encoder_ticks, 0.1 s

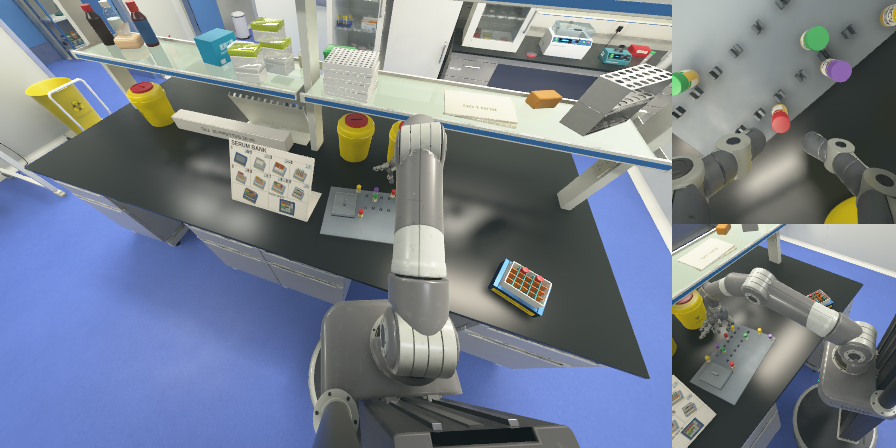R joints 6 62 -16 64 3 63 -75, 755 -164 107, 5 3 -100, 84 54 6, 32, tips 0 -29 176, 30 125 157, 0 27 178, -30 121 161. Torso joints 827. Base. Camera 11 154 892, 55 -2 -83, -4 -100 0
2113,2750,1866,2780,2085,2769,1194,32,0,-29,176,30,125,157,0,27,178,-30,121,161,827,0,0,2048

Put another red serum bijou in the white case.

2116,2766,1870,2772,2090,2758,1197,32,0,-29,176,30,125,157,0,27,178,-30,125,156,827,0,0,2048
